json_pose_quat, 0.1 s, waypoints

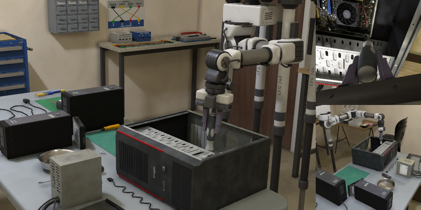R 745 306 235, 7 -2 -100, -34 94 -4, 31. Base. Camera 1837 1256 731, -64 -71 -28, -75 67 1
{"arm": {"position": [0.745, 0.306, 0.235], "rotation": [0.031, -0.173, 0.984, -0.013], "gripper": 0.031}, "base": [0.000, 0.000, 0.000]}

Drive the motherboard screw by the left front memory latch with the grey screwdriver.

{"arm": {"position": [0.743, 0.308, 0.240], "rotation": [0.026, -0.516, 0.855, -0.030], "gripper": 0.022}}
